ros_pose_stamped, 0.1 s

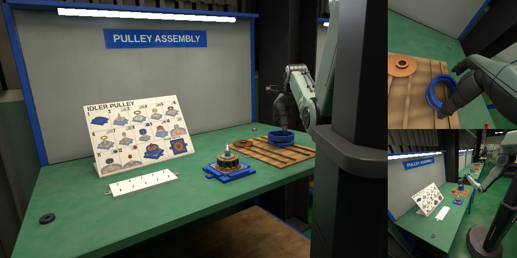R 701 41 97, 1 0 -100, 100 7 1, 115, tips 19 -13 148, 31 122 150, 8 122 150, -13 49 80. Base. Camera -370 215 352, 95 20 -23, 19 -98 -7
pose: {position: {x: 0.7013, y: 0.0407, z: 0.0967}, orientation: {x: 0.680, y: 0.733, z: 0.005, w: 0.001}}
gripper: {position: 0.1152}
thumb: {thumb_x: 0.0194, thumb_y: -0.0127, thumb_z: 0.1476}
index: {index_x: 0.0306, index_y: 0.1218, index_z: 0.1503}
middle: {middle_x: 0.0078, middle_y: 0.1220, middle_z: 0.1496}
ring: {ring_x: -0.0133, ring_y: 0.0486, ring_z: 0.0797}
base: {forward: 0.0000, left: 0.0000, turn_left: 0.000}

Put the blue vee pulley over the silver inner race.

pose: {position: {x: 0.7011, y: 0.0409, z: 0.0966}, orientation: {x: 0.681, y: 0.733, z: 0.005, w: 0.001}}
thumb: {thumb_x: 0.0195, thumb_y: -0.0126, thumb_z: 0.1476}
index: {index_x: 0.0311, index_y: 0.1252, index_z: 0.1491}
middle: {middle_x: 0.0084, middle_y: 0.1259, middle_z: 0.1502}
ring: {ring_x: -0.0133, ring_y: 0.0486, ring_z: 0.0798}
base: {forward: -0.0001, left: 0.0000, turn_left: 0.000}
